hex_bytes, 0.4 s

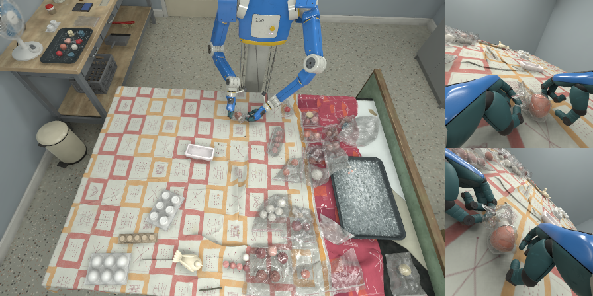R 50 1311 1037, 0 100 0, -20 0 -98, 15, tips 17 26 106, 17 68 108, 6 43 74. L 141 1302 1014, -84 50 20, 23 -1 97, 0, tips 12 -44 105, 19 -53 109, 7 -45 63. Base. Camera 2072, -1 86 51, 100 1 0

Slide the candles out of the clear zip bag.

8C37FA833800800800D60800800800800800800800800800800800800800800800FFF800800800800800800800800800800800800
